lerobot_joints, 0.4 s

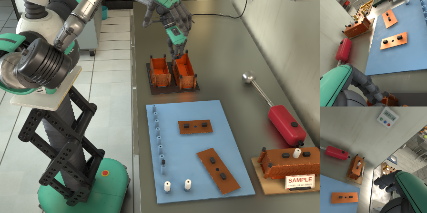R joints 123 34 -73 83 -96 103 -132, 479 -130 578, 0 0 -100, 100 0 0, 96, tips 15 -12 123, 21 106 124, 4 106 125, -13 107 122, -28 104 102. L joints 77 83 -84 106 101 -48 -25, 457 322 182, 0 -1 -100, -74 67 -1, 3, tips 15 -36 124, 23 -52 125, 6 -56 125, -11 -43 56, -22 -42 51. Torso joints 385. Base. Camera 596 -900 990, -12 72 -68, 98 18 1
{"right_j1.pos": 122.8, "right_j2.pos": 34.3, "right_j3.pos": -73.2, "right_j4.pos": 83.2, "right_j5.pos": -95.9, "right_j6.pos": 103.3, "right_j7.pos": -132.4, "right_grip.pos": 100, "right_thumb_x.pos": 14.9, "right_thumb_y.pos": -12.0, "right_thumb_z.pos": 123.1, "right_index_x.pos": 21.1, "right_index_y.pos": 105.6, "right_index_z.pos": 124.2, "right_middle_x.pos": 3.9, "right_middle_y.pos": 106.3, "right_middle_z.pos": 125.3, "right_ring_x.pos": -12.5, "right_ring_y.pos": 106.7, "right_ring_z.pos": 121.6, "right_little_x.pos": -28.1, "right_little_y.pos": 104.4, "right_little_z.pos": 102.2, "left_j1.pos": 77.4, "left_j2.pos": 83.0, "left_j3.pos": -84.3, "left_j4.pos": 106.5, "left_j5.pos": 101.1, "left_j6.pos": -48.1, "left_j7.pos": -24.6, "left_grip.pos": 3, "left_thumb_x.pos": 15.1, "left_thumb_y.pos": -35.8, "left_thumb_z.pos": 123.8, "left_index_x.pos": 23.1, "left_index_y.pos": -51.6, "left_index_z.pos": 124.6, "left_middle_x.pos": 6.1, "left_middle_y.pos": -56.2, "left_middle_z.pos": 125.3, "left_ring_x.pos": -10.5, "left_ring_y.pos": -43.1, "left_ring_z.pos": 55.5, "left_little_x.pos": -21.8, "left_little_y.pos": -41.7, "left_little_z.pos": 50.6, "t1.pos": 385.1, "forward.pos": 0.0, "left.pos": 0.0, "turn_left.pos": 0.0}

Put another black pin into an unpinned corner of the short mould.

{"right_j1.pos": 122.8, "right_j2.pos": 34.3, "right_j3.pos": -73.2, "right_j4.pos": 83.2, "right_j5.pos": -95.9, "right_j6.pos": 103.3, "right_j7.pos": -132.4, "right_grip.pos": 100, "right_thumb_x.pos": 14.9, "right_thumb_y.pos": -12.0, "right_thumb_z.pos": 123.1, "right_index_x.pos": 21.1, "right_index_y.pos": 105.6, "right_index_z.pos": 124.3, "right_middle_x.pos": 3.9, "right_middle_y.pos": 106.3, "right_middle_z.pos": 125.3, "right_ring_x.pos": -12.6, "right_ring_y.pos": 106.7, "right_ring_z.pos": 121.6, "right_little_x.pos": -28.2, "right_little_y.pos": 104.3, "right_little_z.pos": 102.2, "left_j1.pos": 76.7, "left_j2.pos": 82.6, "left_j3.pos": -84.6, "left_j4.pos": 105.6, "left_j5.pos": 101.1, "left_j6.pos": -47.9, "left_j7.pos": -25.4, "left_grip.pos": 0, "left_thumb_x.pos": 14.1, "left_thumb_y.pos": -46.8, "left_thumb_z.pos": 119.8, "left_index_x.pos": 22.2, "left_index_y.pos": -48.3, "left_index_z.pos": 123.3, "left_middle_x.pos": 5.4, "left_middle_y.pos": -48.4, "left_middle_z.pos": 122.0, "left_ring_x.pos": -10.3, "left_ring_y.pos": -42.6, "left_ring_z.pos": 55.6, "left_little_x.pos": -21.2, "left_little_y.pos": -41.2, "left_little_z.pos": 51.0, "t1.pos": 385.1, "forward.pos": -0.1, "left.pos": 0.1, "turn_left.pos": 0.0}
